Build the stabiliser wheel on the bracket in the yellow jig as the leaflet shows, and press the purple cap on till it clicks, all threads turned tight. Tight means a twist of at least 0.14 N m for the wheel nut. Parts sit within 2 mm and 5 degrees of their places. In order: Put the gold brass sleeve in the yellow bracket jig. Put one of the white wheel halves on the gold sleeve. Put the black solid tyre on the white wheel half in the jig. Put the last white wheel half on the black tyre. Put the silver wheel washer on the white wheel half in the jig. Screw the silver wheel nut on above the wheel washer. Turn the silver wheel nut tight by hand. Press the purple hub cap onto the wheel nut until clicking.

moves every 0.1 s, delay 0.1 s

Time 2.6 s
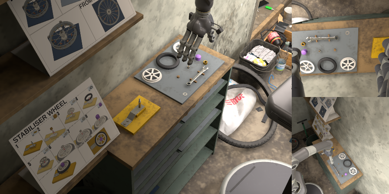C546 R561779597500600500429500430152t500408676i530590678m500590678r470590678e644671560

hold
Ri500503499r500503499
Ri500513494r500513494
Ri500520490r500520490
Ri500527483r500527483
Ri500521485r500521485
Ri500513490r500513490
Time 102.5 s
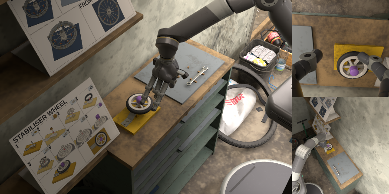C546 R524809561500600500438500421070t500452674i530623658m500545676r470625657e609689563

done
